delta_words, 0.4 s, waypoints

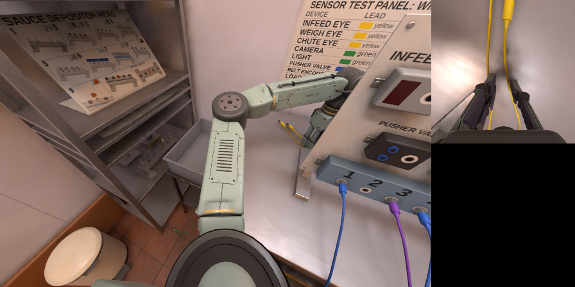R 389 413 418, 0 100 0, 94 0 34, 29. Base. Head 10 45. Camera 1313, 0 71 71, 100 0 0

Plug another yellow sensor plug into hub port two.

R left 8 down 1 away 23 tipaway 1 cw 2 open 1 B500500500 E500500
